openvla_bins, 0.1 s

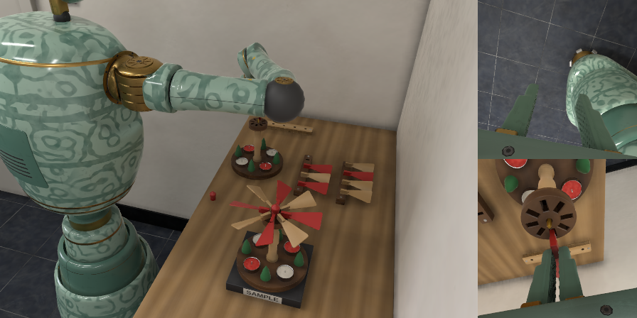R 69 -155 1307, 14 52 84, -95 -17 26, 6. L -697 -62 1506, 0 81 59, 97 15 -21, 44. Base. Camera 1631, 0 -81 -59

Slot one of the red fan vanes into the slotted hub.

128 129 129 128 128 128 0 128 128 128 128 128 128 101 128 128 128
